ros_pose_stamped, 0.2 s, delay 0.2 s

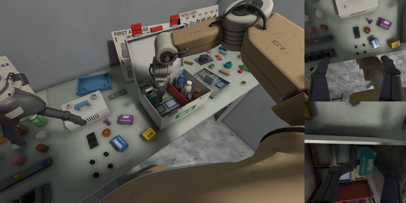R 448 -195 66, 15 3 -99, 98 16 15, 31, tips 0 3 141, 0 50 147. L 311 171 261, 0 0 -100, 0 -100 0, 126, tips 0 75 146, 0 -74 147. Base. Camera 88 -29 567, 56 -23 -79, -38 -92 0
right_pose: {position: {x: 0.4479, y: -0.1951, z: 0.0665}, orientation: {x: 0.644, y: 0.761, z: 0.058, w: 0.046}}
right_gripper: {position: 0.0310}
right_thumb: {thumb_x: 0.0000, thumb_y: 0.0025, thumb_z: 0.1411}
right_index: {index_x: 0.0000, index_y: 0.0501, index_z: 0.1466}
left_pose: {position: {x: 0.3113, y: 0.1707, z: 0.2608}, orientation: {x: -1.000, y: 0.000, z: 0.001, w: 0.001}}
left_gripper: {position: 0.1261}
left_thumb: {thumb_x: 0.0000, thumb_y: 0.0746, thumb_z: 0.1460}
left_index: {index_x: 0.0000, index_y: -0.0741, index_z: 0.1465}
base: {forward: 0.0000, left: 0.0000, turn_left: 0.000}

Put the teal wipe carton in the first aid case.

right_pose: {position: {x: 0.4507, y: -0.1946, z: 0.0540}, orientation: {x: 0.644, y: 0.761, z: 0.061, w: 0.047}}
right_gripper: {position: 0.0159}
right_thumb: {thumb_x: 0.0000, thumb_y: 0.0063, thumb_z: 0.1390}
right_index: {index_x: 0.0000, index_y: 0.0395, index_z: 0.1468}
left_pose: {position: {x: 0.3113, y: 0.1708, z: 0.2607}, orientation: {x: -1.000, y: 0.000, z: 0.001, w: 0.000}}
